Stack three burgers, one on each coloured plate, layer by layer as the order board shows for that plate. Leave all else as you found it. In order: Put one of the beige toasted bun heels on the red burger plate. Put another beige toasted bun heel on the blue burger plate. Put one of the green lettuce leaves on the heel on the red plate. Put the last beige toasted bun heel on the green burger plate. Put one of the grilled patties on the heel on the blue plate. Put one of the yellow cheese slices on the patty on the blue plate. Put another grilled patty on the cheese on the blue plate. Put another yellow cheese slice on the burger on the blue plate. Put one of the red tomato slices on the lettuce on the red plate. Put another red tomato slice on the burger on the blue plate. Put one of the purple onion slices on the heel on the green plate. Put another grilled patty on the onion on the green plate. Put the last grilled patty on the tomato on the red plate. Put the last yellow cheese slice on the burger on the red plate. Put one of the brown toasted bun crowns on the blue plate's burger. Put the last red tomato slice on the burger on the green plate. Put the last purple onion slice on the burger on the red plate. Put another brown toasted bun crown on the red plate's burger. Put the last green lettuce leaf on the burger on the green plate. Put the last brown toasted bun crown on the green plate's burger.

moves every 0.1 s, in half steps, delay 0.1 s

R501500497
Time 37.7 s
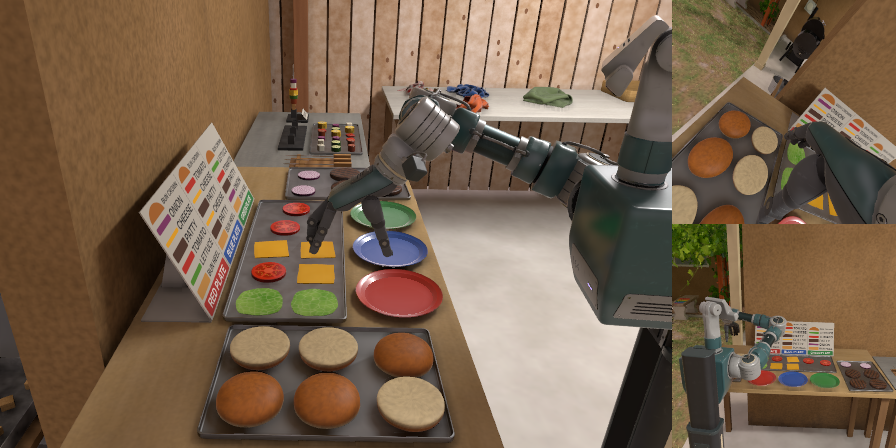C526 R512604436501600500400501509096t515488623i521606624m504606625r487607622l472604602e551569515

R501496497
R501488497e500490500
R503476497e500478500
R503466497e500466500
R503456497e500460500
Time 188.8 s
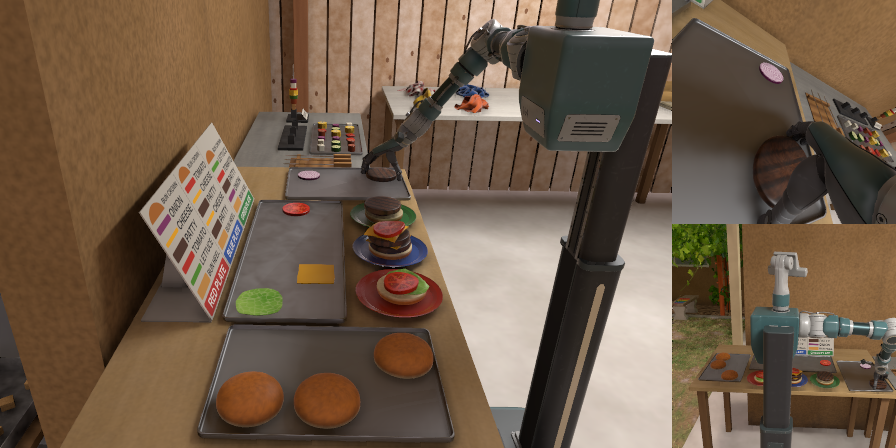C526 R543660671499600500411498546096t515481619i521613620m504613622r487613618l472610599e616547647

hold
hold
R501500504t500505503i500495503m500495503r500494503l500491506
R501500508t500510505i500490505m500489503r500488503l500488507
R500500506t500511505i500489505m500488503r500488503
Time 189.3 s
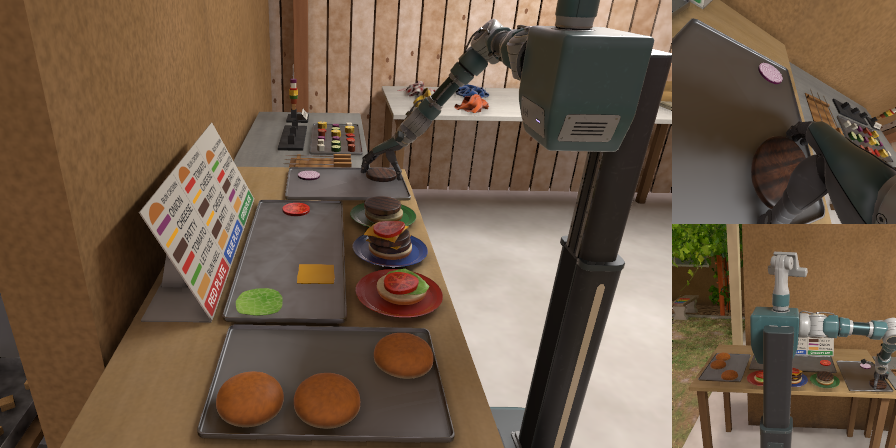C526 R543660673498600501411498546096t515485622i521608623m504609624r487607621l472602604e615548647

Rt500510503i500489503m500489502l500498501
Rt500511502i500491501r500495500l500499501
Rt500501500i500496501
Rt500499500i499499501
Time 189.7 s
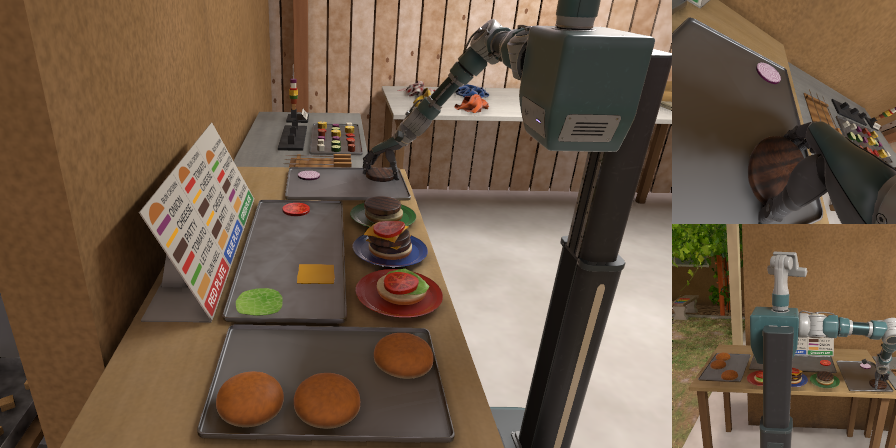C526 R542660673498600501411498546096t515488623i522602624m504603625r487598622l472599605e615548647

Rm499494500
R503500497
hold
Rt500508503i500497501m500498501r500499500l501499500
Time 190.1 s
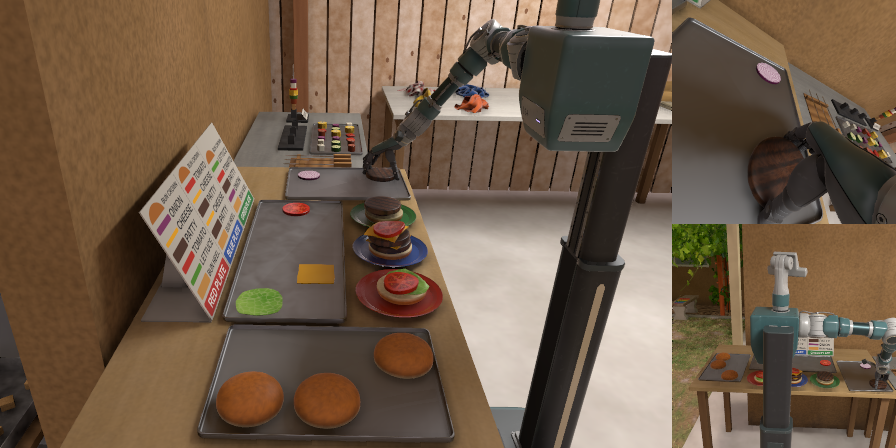C526 R542660673498600501411498546096t515484622i521602625m504601625r487597621l472598606e615548647

Rt500512504i500495502m500497501
Rt500515504i500493502m500496501
hold
Rt500514504i500492502m500495501r500498500l500499501
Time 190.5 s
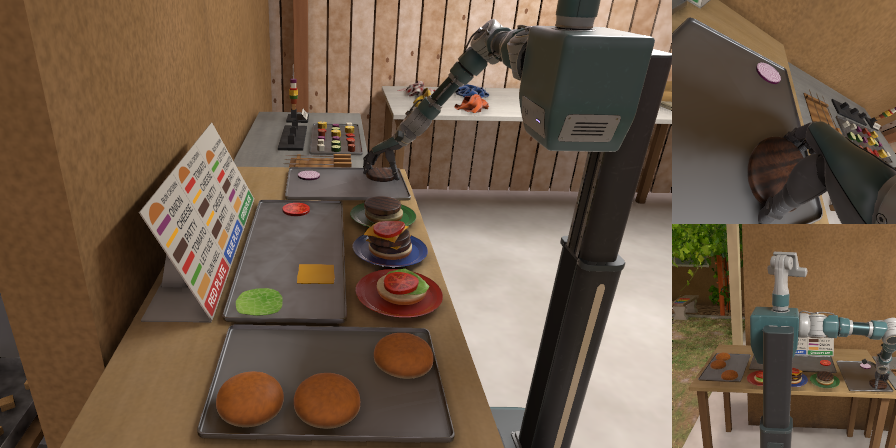C526 R543659673498600501411498546096t515488623i521602626m504602625r487597621l473596606e615548647

R501498497i500492501m500494500
R501494497
R501476496t500513503i500492501r500498500
R500454487t500514503i500492501m500495500r500497500l500499501
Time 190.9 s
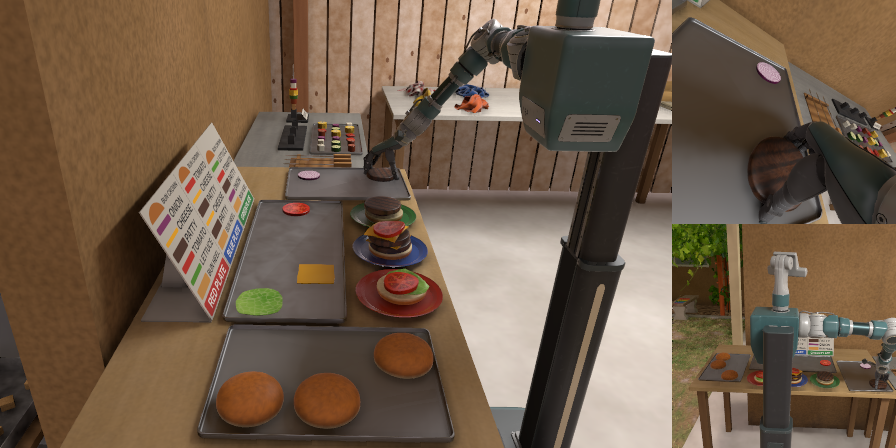C526 R543659673499600500411499546095t515489623i521600625m504600625r487596621l473595607e616547648

R496438459
R489436432i500492501m500494501
R483450407t500514503i500492501r500498500l500499500
R483470394
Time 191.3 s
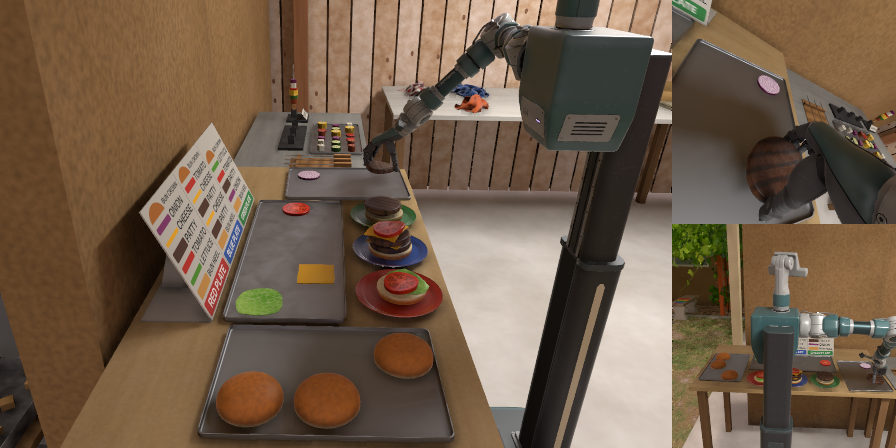C526 R541646661498600501411498546093t515490624i521599625m504599625r487594621l473594607e624542647

R481480387500496500500m500494500
R483482386500492500500
R485482385499492498500
R486484385499492498500i500492501
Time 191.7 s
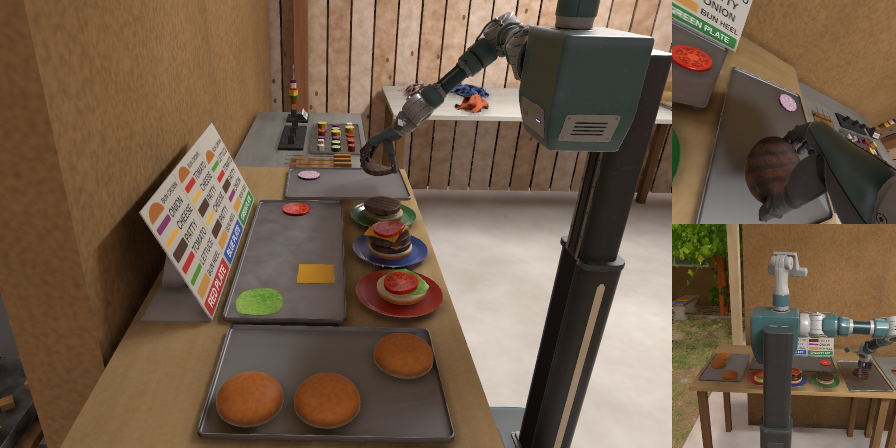C526 R537643641499600501410498543093t515491624i521599625m504599625r487593621l473593607e622543647

R488484384500490500500
R489482386500488500500
R491482385500488500500r500499500l500500501
R493482385498488501500
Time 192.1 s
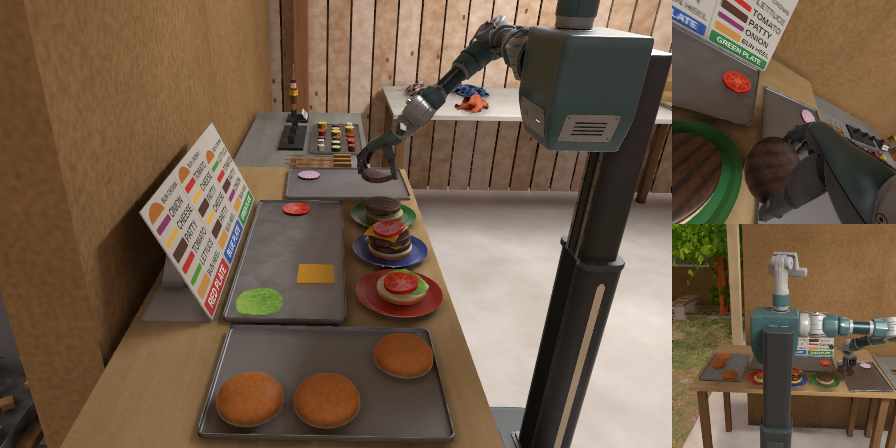C526 R535639617499600501407499537092t515491624i521598625m504598625r487592621l473593607e614546648

R493482385498488501500
R495482384499490498500
R497482384499488498500
R497482385500488500500e417526482
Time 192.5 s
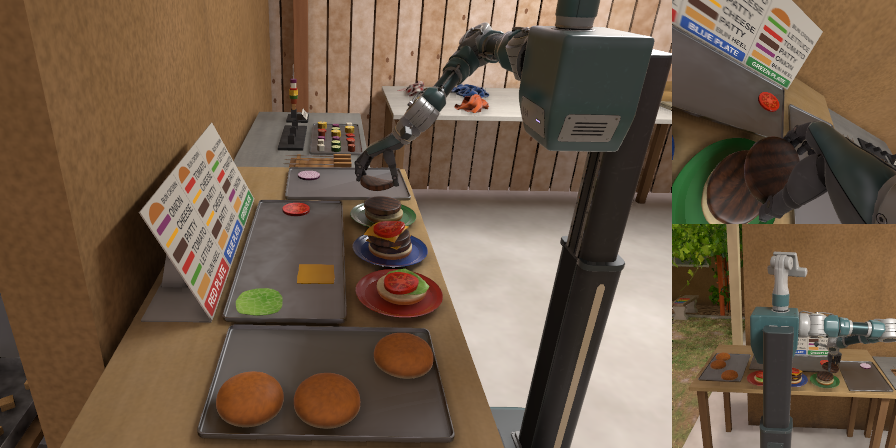C526 R534636593500600501404499529092t515491624i521598625m504598625r487592621l473593608e601553646

R499484385500488500500
R501486384500488500500
R505492383499488498500
R505496383500488500500e398540444
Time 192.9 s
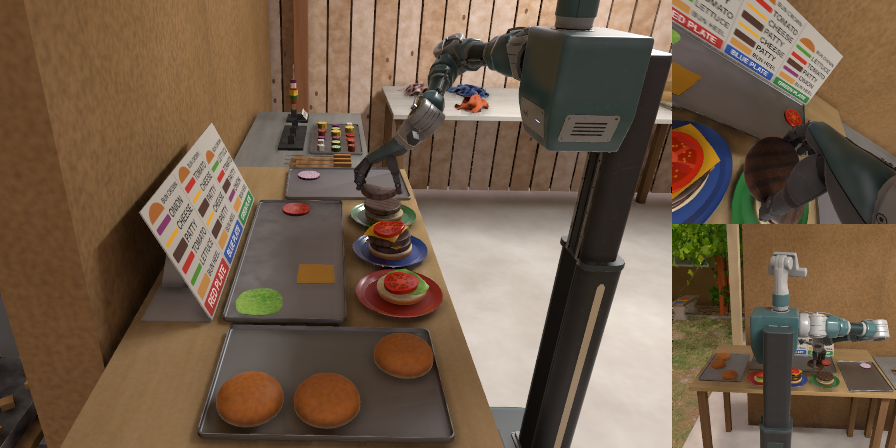C526 R534633570500600501402499521092t515491624i521598625m504598625r487592621l473593608e580560638

R507498382500488500500e399540433
R507498382500488500500e404540423
R507498384500488500500e413540417
R509498384500490500500e418540408
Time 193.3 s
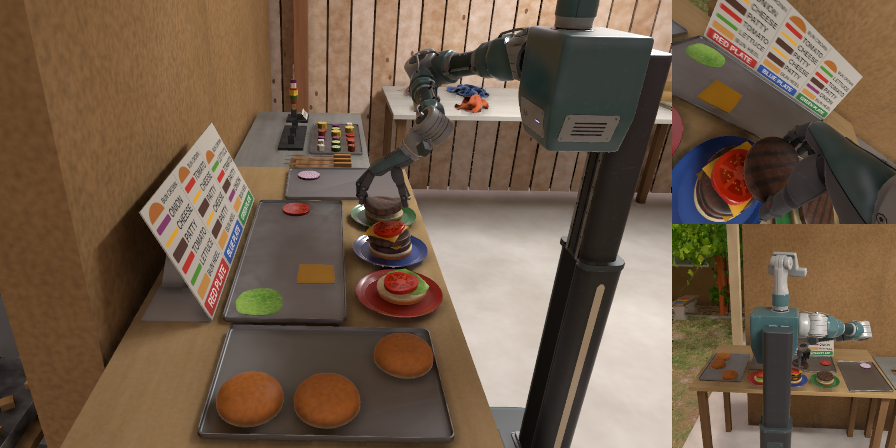C526 R535633543500600501401500511092t515491624i521598625m504598625r487592621l473593608e559569621

R512498385499490498500e429538401
R514500384498490501500t500514503e438534398
R516504384498492501500e448536390
R516508386500492500500e458536387
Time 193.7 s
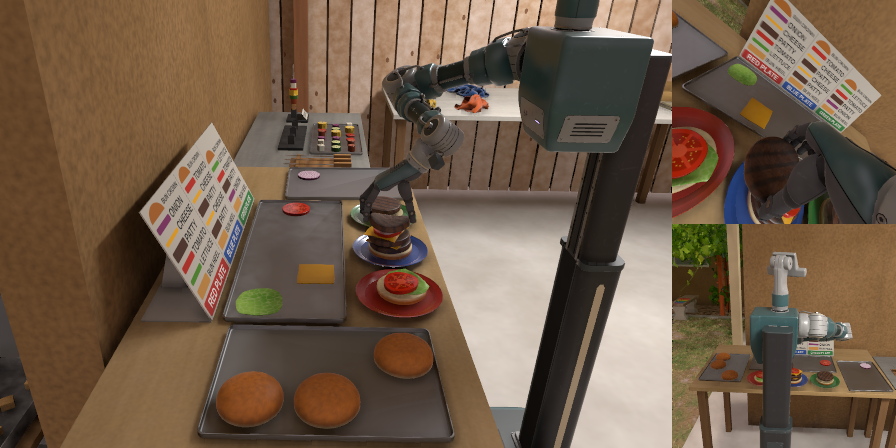C526 R538633519500600500400500504092t516491624i521598625m504598625r487592621l473593608e546577599

R517518388e471538388
R517530394e483538392
R517548407500498500500e498540408
R512558427e507538429
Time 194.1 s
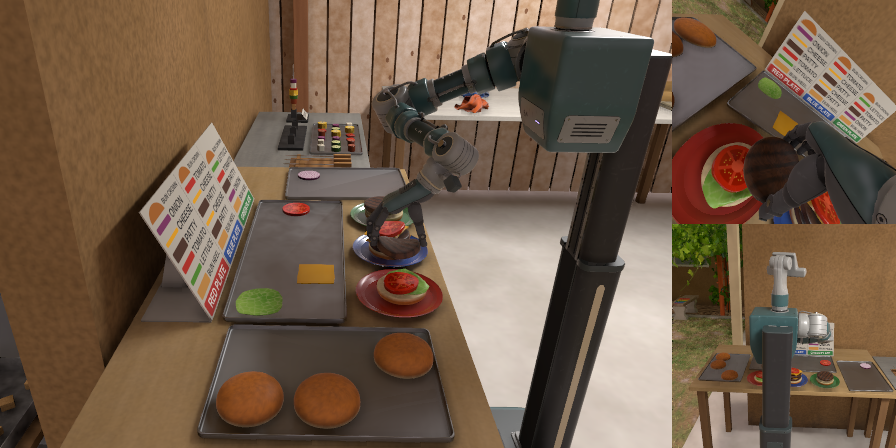C526 R540638499500600500400500502092t516491624i521598625m504598625r487592621l473593608e542585576

R509556457e510530459
R505544482498500501500e510520484
R503524495
hold
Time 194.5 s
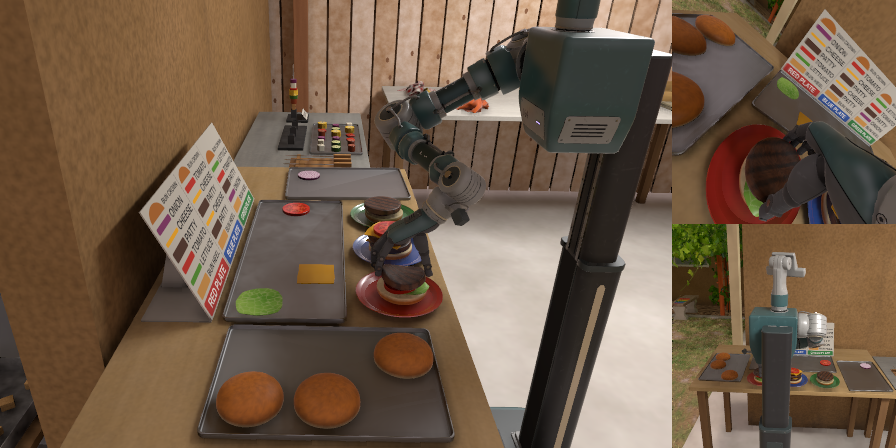C526 R542649492500600500400500501092t516491624i521598625m504598625r487592621l473593608e544590570

hold
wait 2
R502500499
R502502499
R502504499
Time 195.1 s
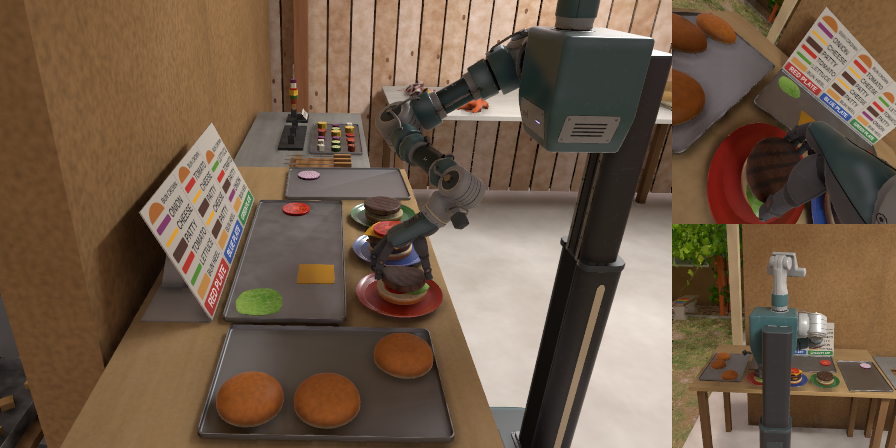C526 R542649492500600500400500501092t516491624i521598625m504598625r487592621l473593608e544590570

hold
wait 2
R501498497t499512502i500494501m500496500r501501501l500501500
R501496497t499503501i500502500m500503500r501508500l499508497
R501486497t499495497i500510497m500511498r500516498l500510495
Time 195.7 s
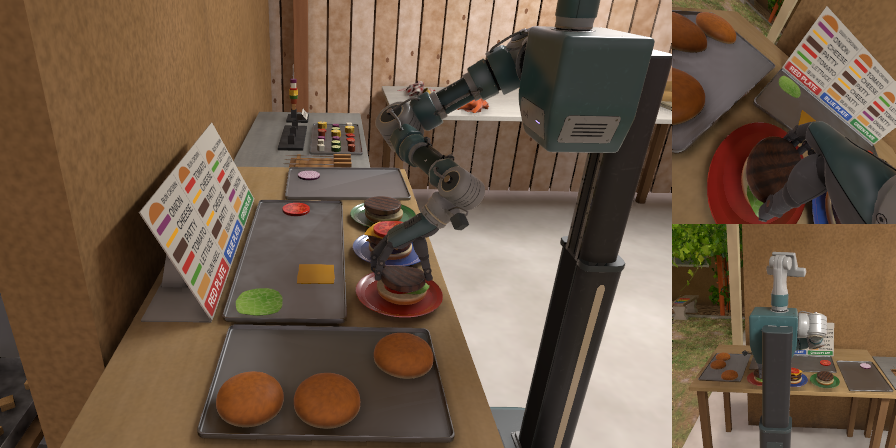C526 R542650492500600500400500501093t515490624i521599625m504599625r487594622l472594607e544590570

R502476499t500492496i500511496m500512497r500517497l500513493
R502466499i500509497m500510498l500510494
R502464499i500504499m500504499
R501476497l499504497
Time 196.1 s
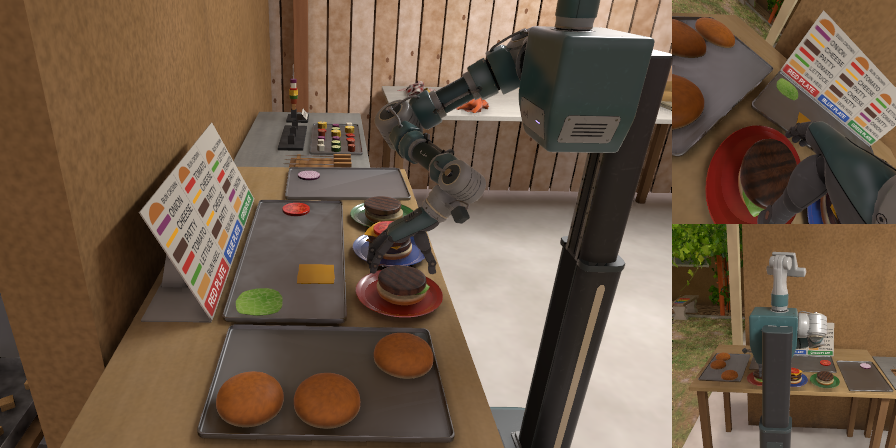C526 R542644492500600500400500501096t515483620i521612621m504612622r487612619l472607601e543588571

R503490497
hold
hold
R478502509t500503502i500495503m500497502r500497502l500495503e494486514
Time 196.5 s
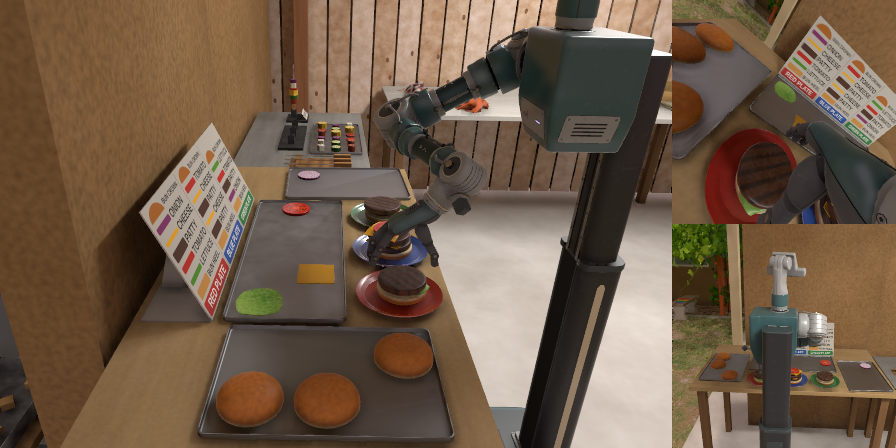C526 R542642492500600500400500501096t515482620i521612621m504612622r488612619l472607600e543588570

R450504522t500508504i500490504m500491503r500491503l500491505e492476534
R424504537501500502500t500512504i500486503m500488502r500487502l500490505e493470551
R411504543t500512503i500489502m500488501r500489501l500490504e495468556
R403502545501498502500t500509501i500492500m500489500r500489500l500490503e497468558
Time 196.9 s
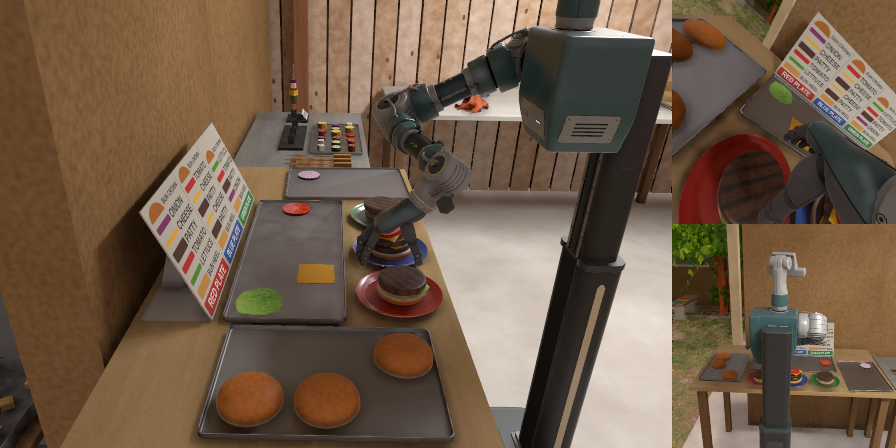C526 R530643497500600500400500501094t515491624i521599625m504601625r488601621l473594607e541583579

R401504546t500503500i500490500m500487500r500487500l499488501e499470551
R403508545t500502500i500488500m500487500r500488500l499492499e501472544
R409508544t500507500i500488500m500488500r500488500l499495498
R427508534t500512500i500488500m500488500r500488500l500500499
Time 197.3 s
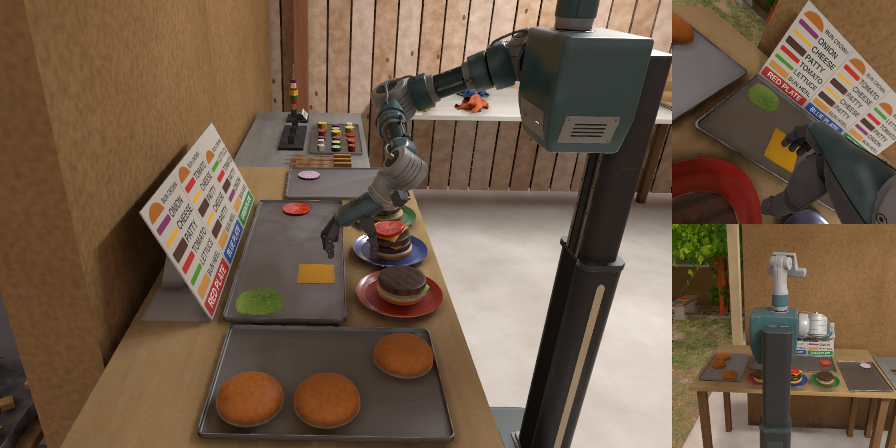C526 R507645508500600500400500500069t515499624i521584625m504584625r488584621l473579609e541577588

R447506523501498502500t500512500i500495500m500495500r500495500l500499500
R475504512t500512500i500495500m500495500r500496500
R493500504t500501500i500499500m500499500r500498500
Rt500507500i500494500m500496500
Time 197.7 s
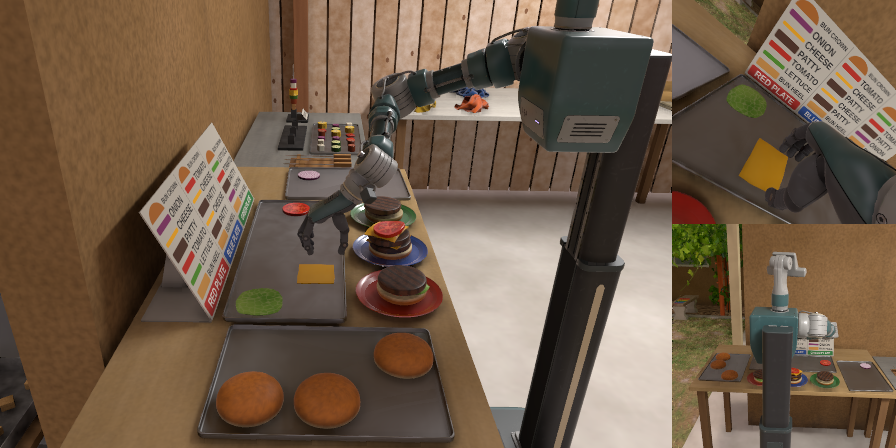C526 R499646511499600500400499499049t515512624i521576625m504576625r488577621l472578609e542576590

Rt500502500i500499500m500499500
R503500497t500505500
Rt500507499i500498499m500499500
R503500497t500515498i500493499m500496500
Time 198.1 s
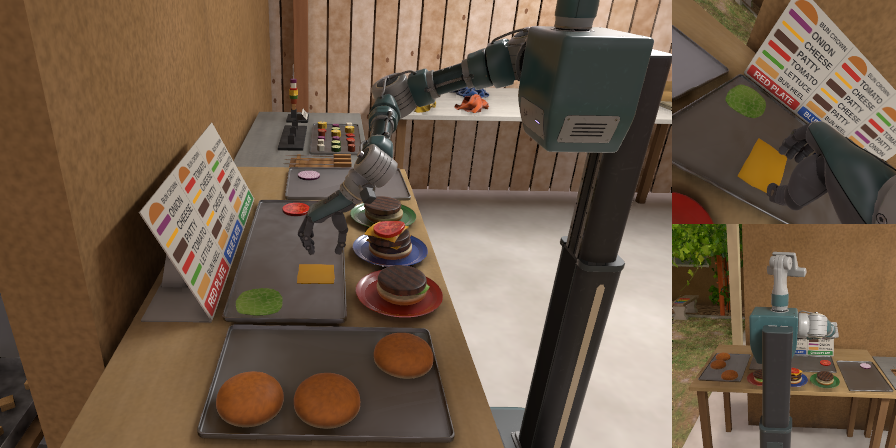C526 R499646511499600500400499500042t515517624i521574625m504575625r488576621l472578609e542576590

R503500497t500502500i499500500m500500501
Rt500496501i500504501
R503500497m500503500
hold
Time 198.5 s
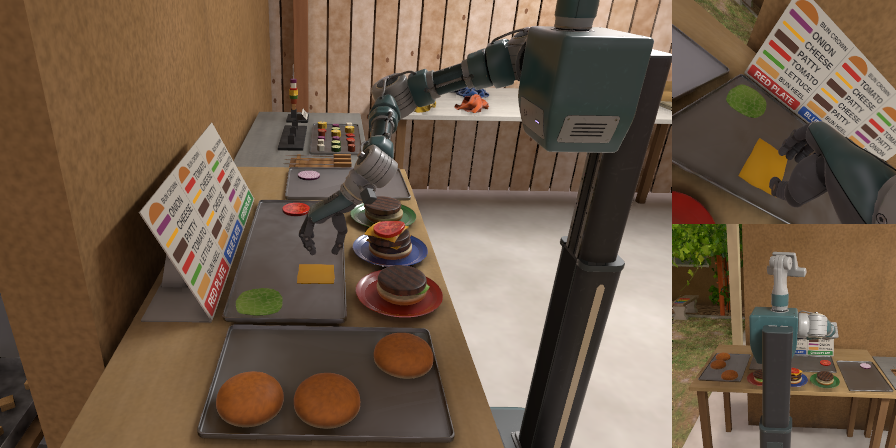C526 R500646511499600500400499500039t515520624i521574625m504574626r488576621l472578609e542576590

hold
R503518497500502500500
R503538497500504500500e503518489
R505554496500504500500e506524486
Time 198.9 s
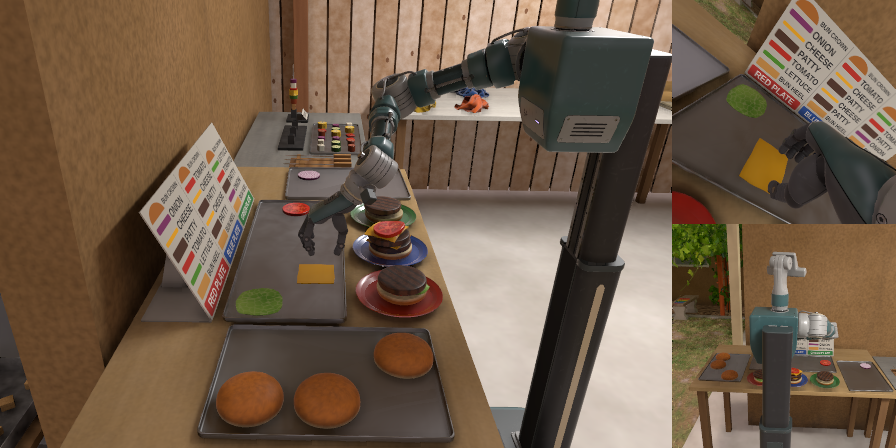C526 R500650511499600500400499501042t515519625i521575626m504576625r488576621l472578609e542578589

R503554497500504500500e508526485
R503544497e507522489
R504532499e506518492
R502516499e503508497
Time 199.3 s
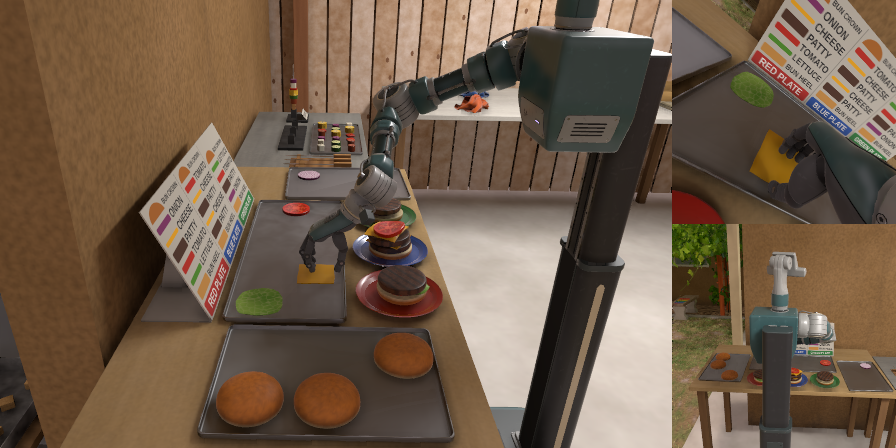C526 R500658510499600500400499503042t515519625i521575626m504576625r488576621l472578609e543583586

hold
R502506499500500500500
hold
Rt499500500i500501500
Rt500504500i500497500m500498500r500497500l500497500
Rt500506500i500494500m500495500r500495500l500495500
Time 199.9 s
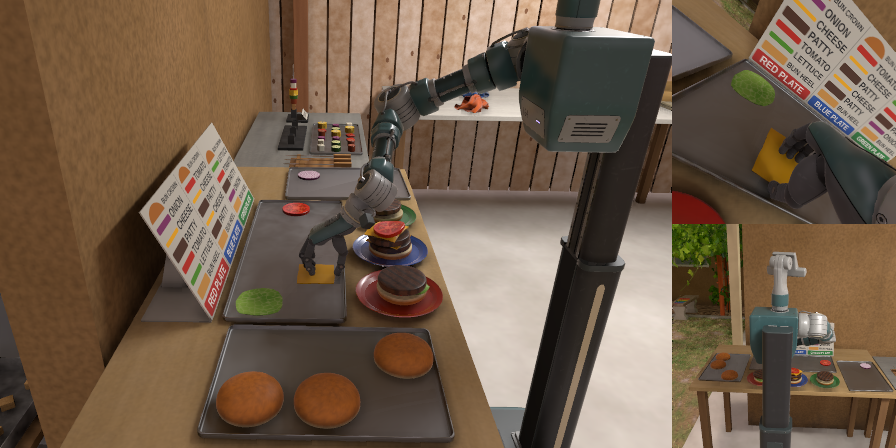C526 R500659510499600500400499503041t515518625i521574626m504575625r488575621l472577609e543583586

Rr500495500l500495500
Rt500506500i500494500m500495500r500495500l500495500
Rt500506499i500493499m500495500r500495500l500495500
Ri500492499m500495500r500495500l500495500
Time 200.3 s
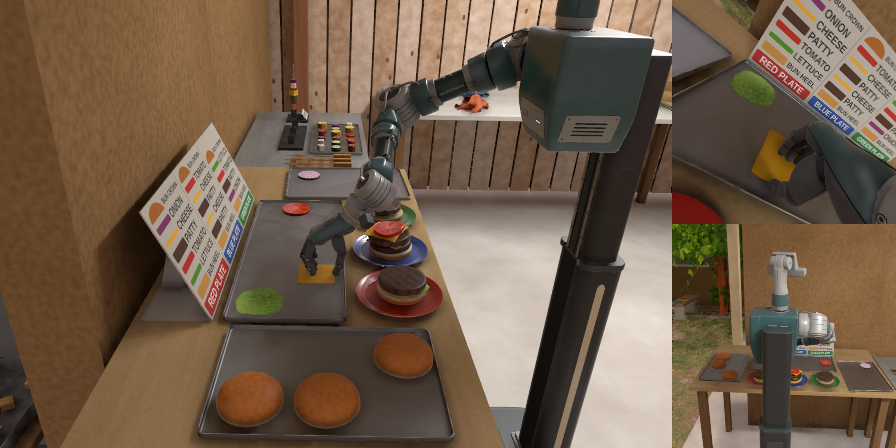C526 R500659510498600500400498503032t515523625i521571626m504569625r488569621l472570609e543583586

Rt500506499m500495500r500495500l500495500
Ri500499500m500495500r500495500l500495500
Rt500504500m500495500r500495500l500495500
Rt500504500m500495500r500495500l500495500
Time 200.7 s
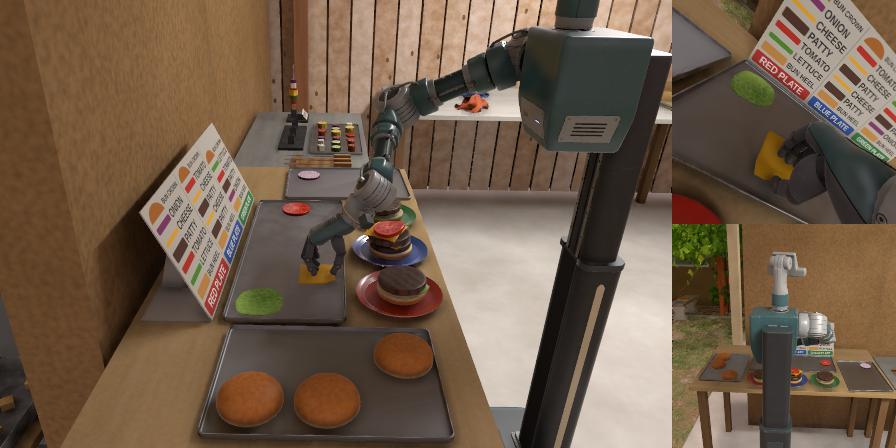C526 R499659510498600500400498503025t515526624i521569626m504565626r488561622l472563609e543583586

Rt500505500m500499500r500495500l500495500
Rt500505500r500495500l500495500
Rt500506500r500495500l501495500
Rt500507500r500495500l501495500
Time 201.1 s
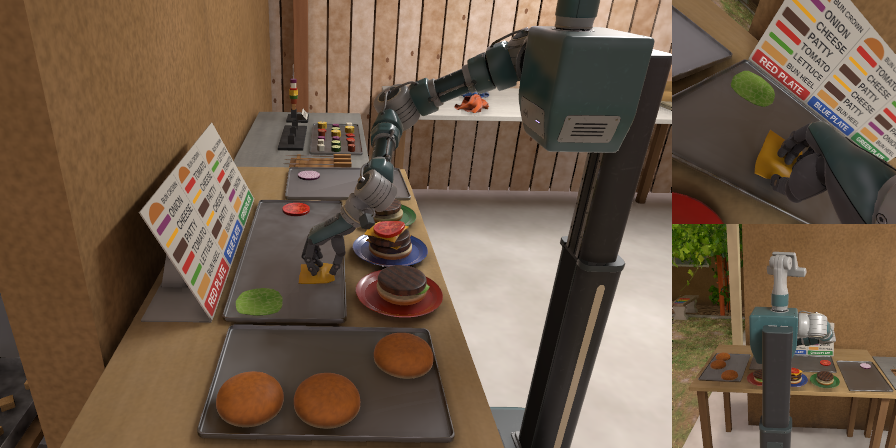C526 R500659510498600500400498502024t515528625i521569626m504565626r488556622l472557609e543583586

Rt500507500r500495500l500495500
Rt500508499r500495500l500495500
Rt500509499r500495500l500495500
Rt500509499r500495500
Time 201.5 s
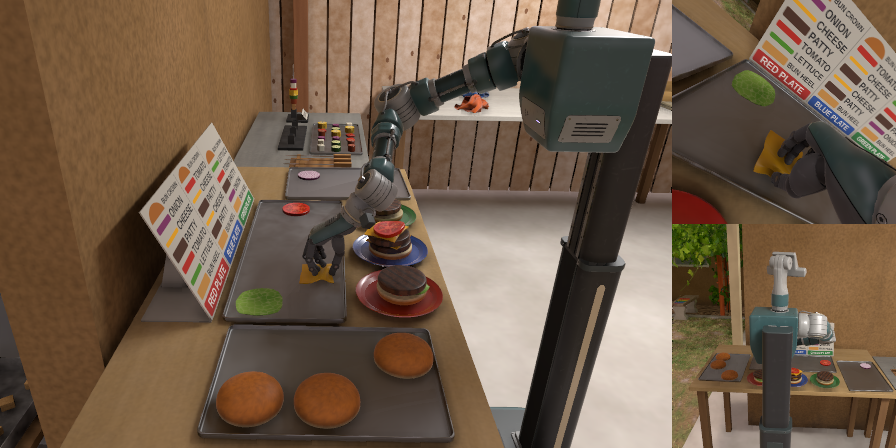C526 R500659510499600500400499502017t515534625i521569626m504565626r487550622l472550609e543583586

Rt500508499
Rt500505499i500497500m500498500r500507499l500504500
Rt500509497i500495499m500497499r500511499l500512500
Rt501513495i500492498m500495498r500509499
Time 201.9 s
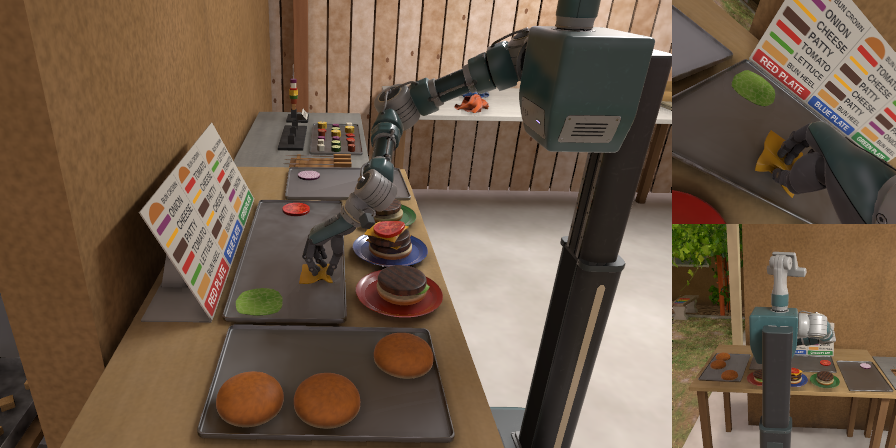C526 R500659510499600500400499502012t515538625i521567626m504564625r487555621l472554609e543583586

Rt501513495i500492498r500504500l500506500
hold
Rt500505499
Ri500496499
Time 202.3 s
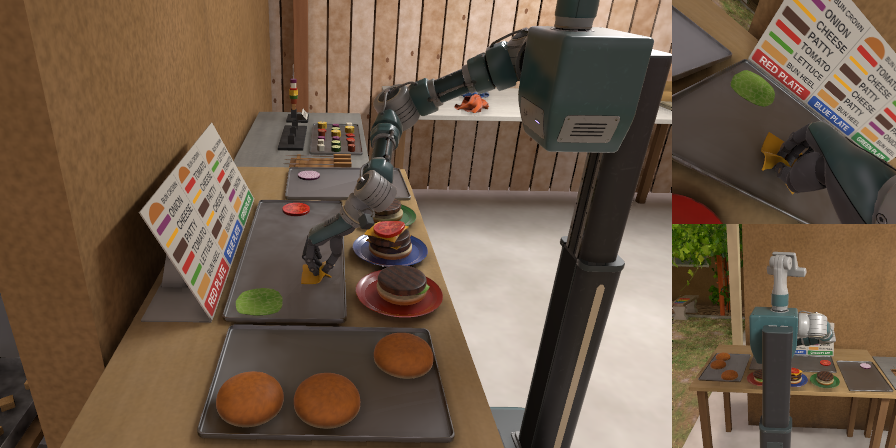C526 R500659510498600500400498503001t516546622i521564625m504562625r487559621l472560609e543583586

hold
R506502498
R506490498
R504474499
R502450499t500504498
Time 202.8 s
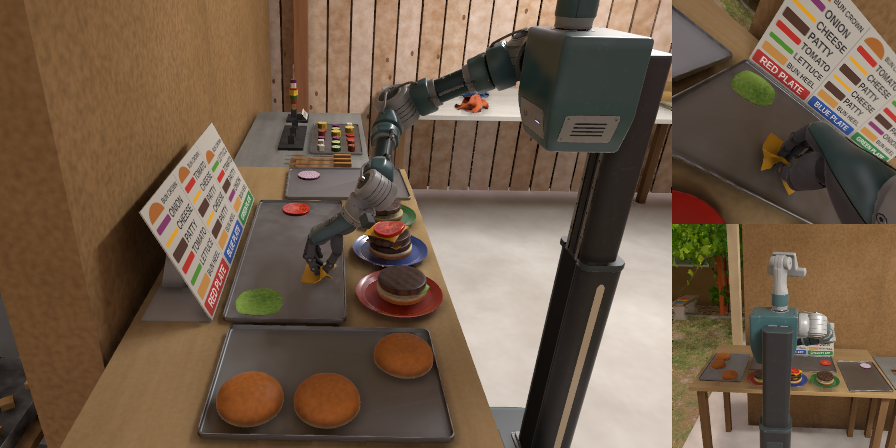C526 R500657510499600500400499503001t516546622i521563625m504562625r487559621l472560609e543582587

R502436499
R502438499e488466510
R503452497
R501472497
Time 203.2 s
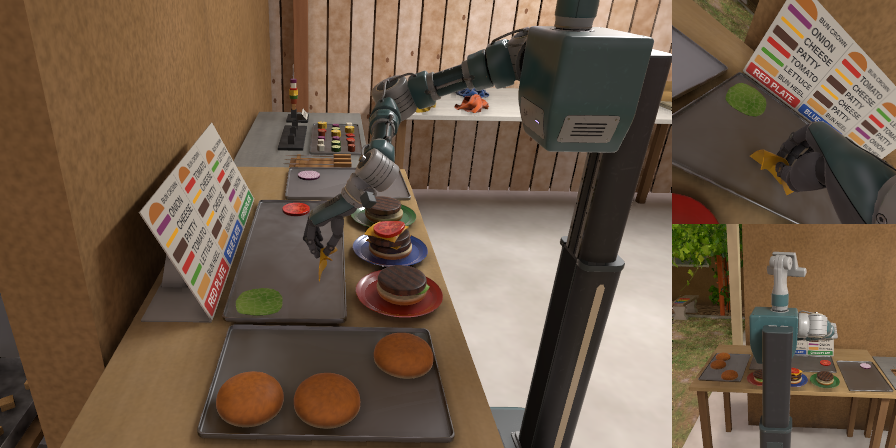C526 R500644510499600500400499503001t516546622i521563625m504561624r487559621l472560609e541576589

hold
R502498499
hold
hold
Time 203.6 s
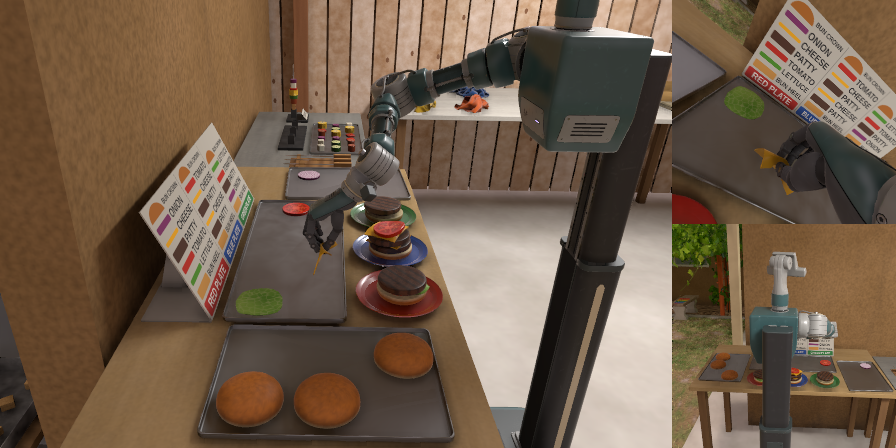C526 R500644511499600500400499503001t516546622i521563625m504561624r487559621l472560609e541576590

hold
hold
R502500499
hold
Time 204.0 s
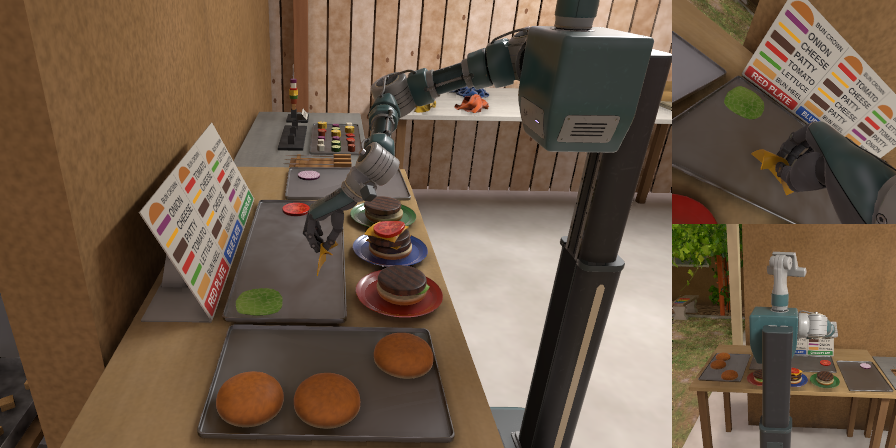C526 R500644511499600500400499503001t516546622i521563625m504561624r487559621l472560609e541576590

hold
R501498497
hold
hold
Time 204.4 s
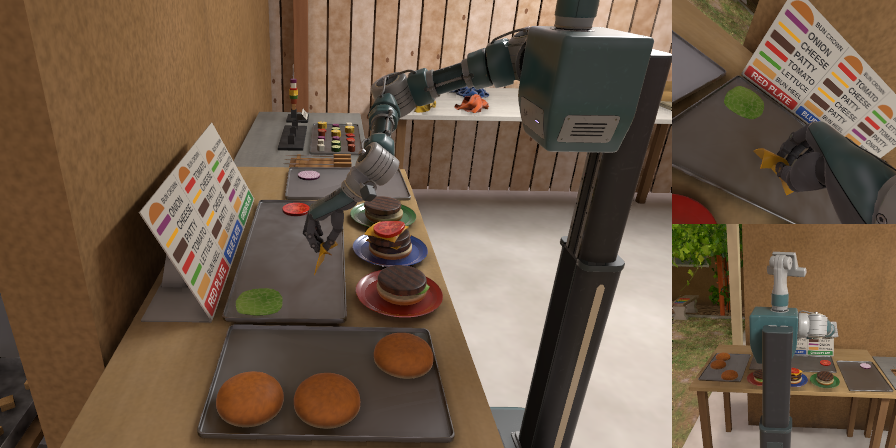C526 R500644511499600500400499503001t516546622i521563625m504561624r487559621l472560609e541575590

hold
R519494488500492500500
R540486473500482500500t500503499i500497499
R558478458500476500500m500498500
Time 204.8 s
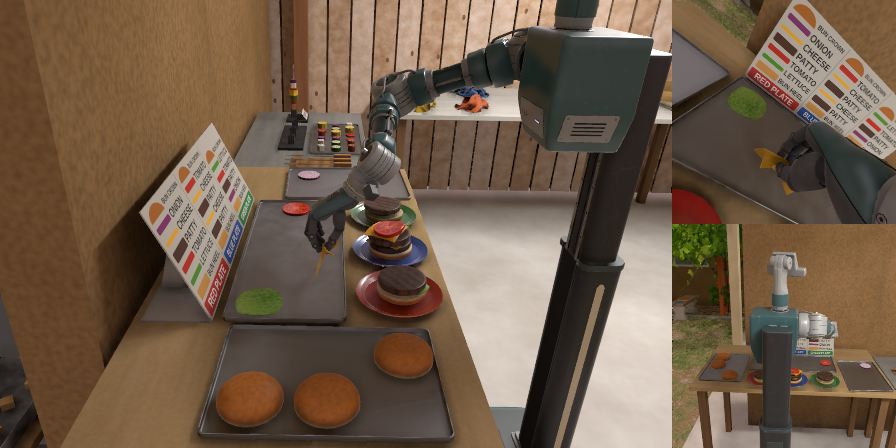C526 R503643508499600500400499497001t516546622i521563625m504561624r487559621l472560609e541575590

R570474450502472499500t500502499m500499500e491492486
R579472445502470499500i500498500e488488483
R581472445499470498500t500501500e489490478
R583472444499472498500e489494472
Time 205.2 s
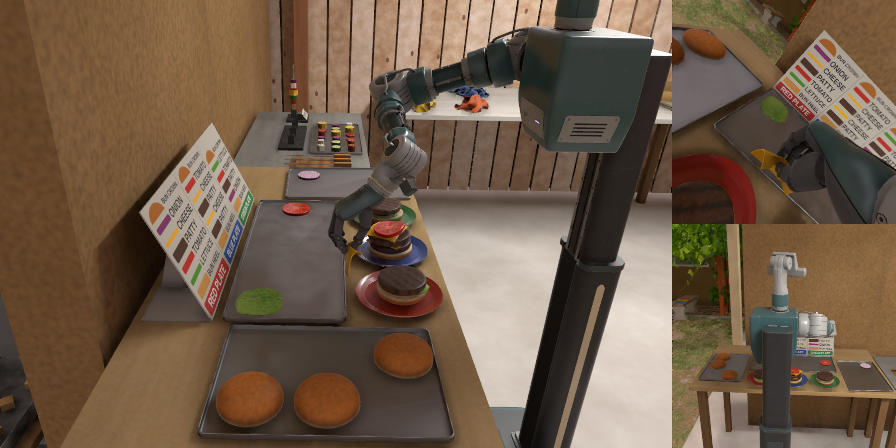C526 R521636497499600500404499474002t516545622i521563625m504561625r487559621l472560609e539574586

R584478448499476498500e492502467
R588496460500484500500e497516465
R589518476500492500500r500499500e505532471
R578538496e512538486
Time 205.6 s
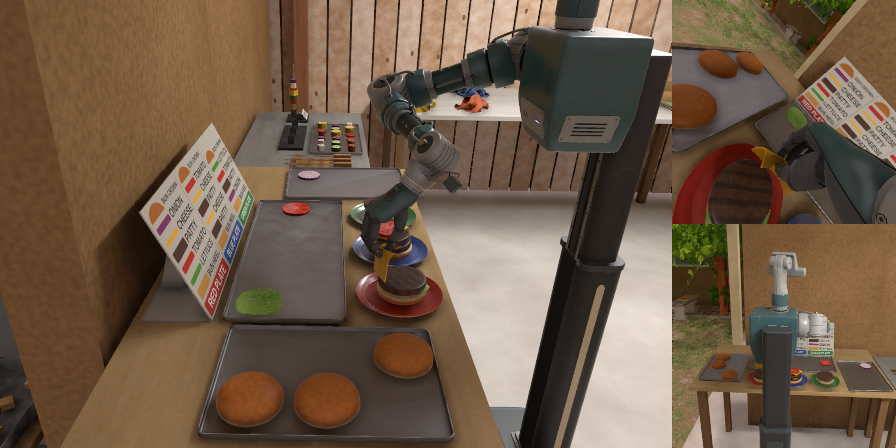C526 R537636490499600500407499464002t516545623i521563625m504561625r487558621l472560609e539577579

R564548511e516538499
R545544515
R528532510
R514516504
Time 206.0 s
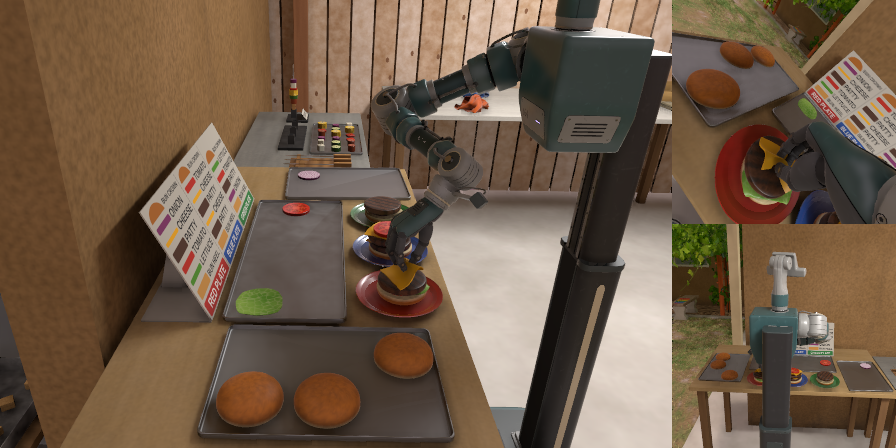C526 R547645493500600500407500464002t516545623i521563625m504561625r487558621l472560609e542583579

R506506498
hold
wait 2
R502498499t499500500i499499500r500501500l500501500
R502494499t499489502i500506500m500507501r500509501l499509501
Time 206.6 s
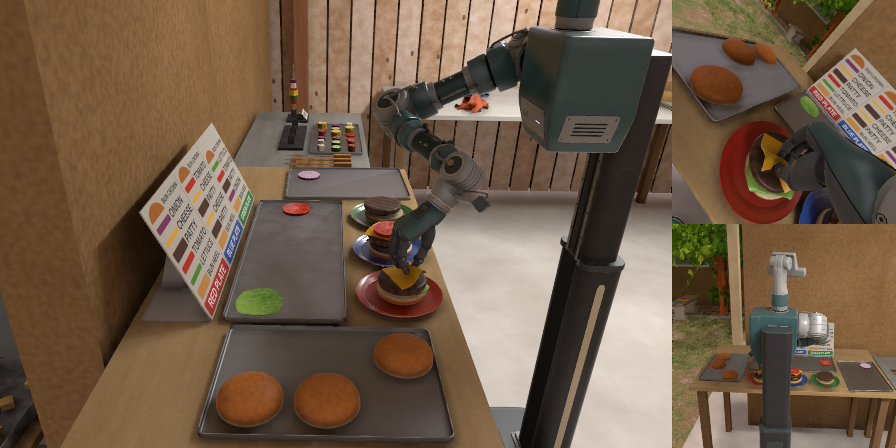C526 R547645493500600500407500464002t516545623i521563625m504561625r487558621l472560609e542584579

R501490497t499474502i500515500m500516501r500520501l499516501
R501484497t499469501i500518500m500516500r500522500l500520500
R501474497m500514500l501514499
R502464499r500507499l501509499
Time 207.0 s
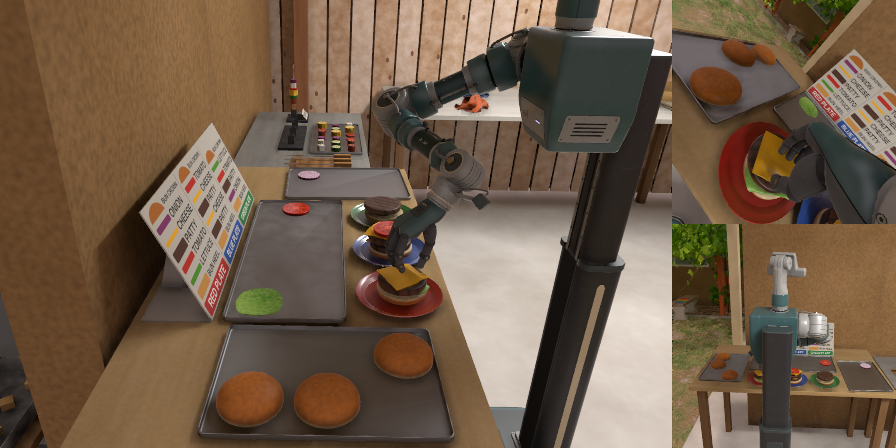C526 R547643493500600500407500464044t515518625i521579625m504576625r487579622l471579610e541583580

R502458499e489476499
R503460497
R503474497
hold
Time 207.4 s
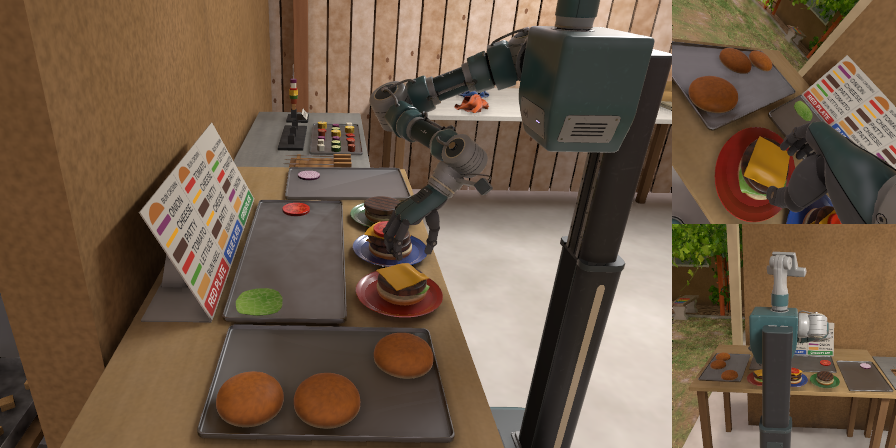C526 R547634493500600500407500464055t515511624i521582625m504582625r487583621l472585609e540579579

hold
hold
R498504473500490500500t500495500i500505500m500505500r500505500l500505500
R493510446500482500500t500490500i500511500m500511500r500511500l500509498
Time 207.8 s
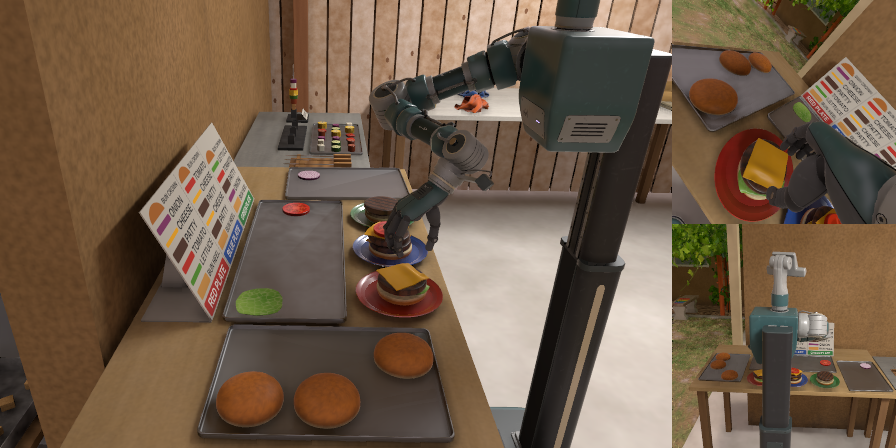C526 R547634492500600500408500462058t515510624i521583625m504583626r487584621l472587609e539579578

R489514418500476500500t500485500i500515500m500515500r500514500l500512496e486492444
R486516402500472500500t501483499i500516499m500517499r500515500l500512495
R483518394501470502500t501483497i500516497m501517498r500517498l500511494
R483518394501468502500t500486495i500514495m501515496r500515496l500512492
